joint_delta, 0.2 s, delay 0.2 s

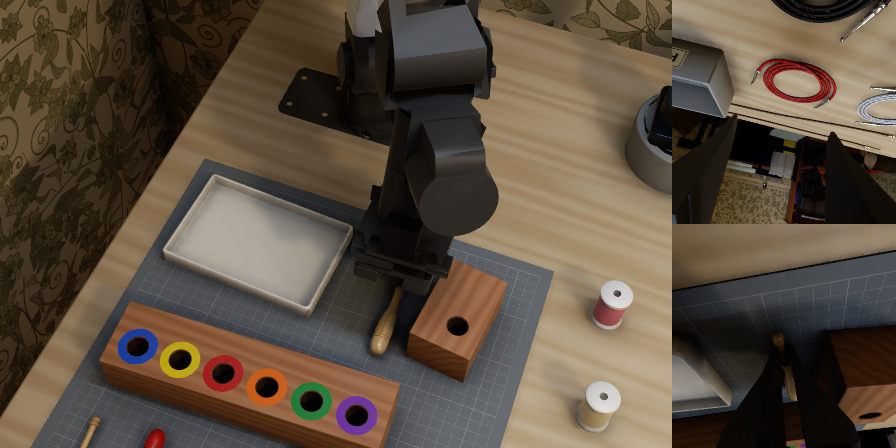R joints 30 -20 145 36 100 26, 244 -206 14, 36 1 -93, -4 100 0, 12. L joints -2 -33 139 36 87 3, 306 299 100, 63 -2 -78, -4 100 -7, 75. Camera 697 -106 756, -53 -20 -82, -36 93 1

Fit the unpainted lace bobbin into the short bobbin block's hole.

R500499500503500500488
